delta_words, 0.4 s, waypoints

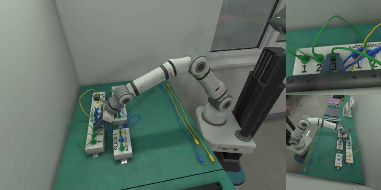R -240 562 523, -65 75 -12, -18 0 98, 12. Base. Camera 1424, -1 59 81, 100 1 0

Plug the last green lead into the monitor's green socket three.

R up 2 tipaway 0 open 15 B500500500
